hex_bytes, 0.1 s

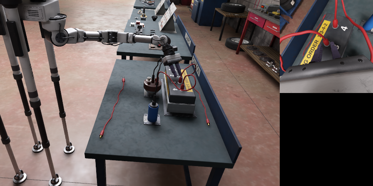R 262 559 1131, 39 70 -60, -84 0 -54, 28. Base. Camera 1502, 3 53 85, 100 -6 0

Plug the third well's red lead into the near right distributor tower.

7DC8166F67FE78D7FBC5D800800800
